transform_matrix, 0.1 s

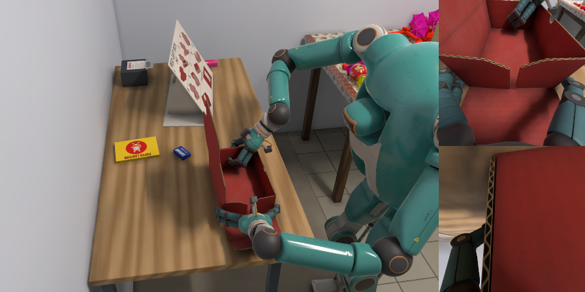R 508 -139 23, 67 2 -74, -1 100 2, 5, tips 0 -12 128, 12 10 129, -12 10 129. L 490 88 24, 2 -89 -45, -100 -2 -1, 126, tips 0 90 136, 12 -88 137, -12 -85 139. Base. Camera 674 890 915, -10 -78 -62, -99 13 0
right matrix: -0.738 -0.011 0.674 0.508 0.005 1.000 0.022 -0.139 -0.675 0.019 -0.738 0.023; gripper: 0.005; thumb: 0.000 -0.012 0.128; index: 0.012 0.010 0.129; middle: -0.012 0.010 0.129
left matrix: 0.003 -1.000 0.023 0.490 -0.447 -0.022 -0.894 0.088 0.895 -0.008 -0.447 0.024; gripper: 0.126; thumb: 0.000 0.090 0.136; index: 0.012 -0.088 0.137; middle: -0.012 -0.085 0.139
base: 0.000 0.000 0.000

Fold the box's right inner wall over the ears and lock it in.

right matrix: -0.719 -0.013 0.695 0.507 0.007 1.000 0.025 -0.139 -0.695 0.023 -0.719 0.013; gripper: 0.000; thumb: 0.000 -0.003 0.122; index: 0.012 0.005 0.126; middle: -0.012 0.004 0.126
left matrix: -0.005 -1.000 0.022 0.490 -0.451 -0.018 -0.893 0.101 0.893 -0.014 -0.450 0.027; thumb: 0.000 0.094 0.132; index: 0.012 -0.094 0.133; middle: -0.012 -0.092 0.135
